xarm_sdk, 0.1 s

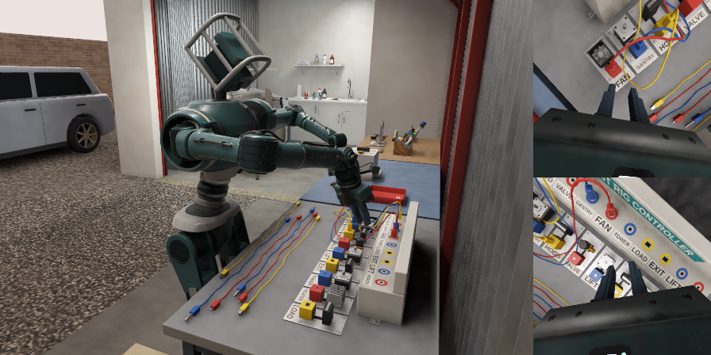R 528 -37 169, 31 24 -92, 78 -61 10, 24. L 396 345 124, 29 -21 -93, -78 -62 -11, 24. Base. Camera 695 -1114 603, -39 88 -28, 91 41 1
right.set_servo_cartesian([527.7, -36.9, 168.7, 173.8, -22.2, 54.3])
right.set_gripper_position(184)
left.set_servo_cartesian([396.5, 345.2, 124.5, -173.4, -20.1, -54.0])
left.set_gripper_position(184)
base.move(0.0, 0.0, 0.0)

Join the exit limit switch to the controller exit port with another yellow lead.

right.set_servo_cartesian([504.7, -67.7, 170.3, 172.2, -13.1, 58.3])
left.set_servo_cartesian([385.7, 332.5, 131.2, -171.8, -12.1, -57.5])
